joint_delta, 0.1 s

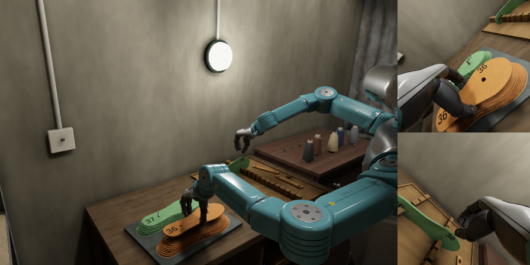R joints 118 17 -119 81 60 -68 92, 672 -142 133, 17 -13 -98, 93 -30 21, 13, tips 15 32 125, 24 61 126, 7 61 126. L joints 84 69 -76 95 77 -53 12, 572 373 81, 2 -1 -100, -96 27 -2, 54, tips 15 -10 124, 23 -81 125, 6 -77 125. Torso joints 264. Base. Camera 115 996 614, 55 -78 -30, -81 -58 0

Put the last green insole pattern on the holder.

R487497496498488503510499t500500500 L498500500499500502499486t501484498i499509499m500509498 B500500500
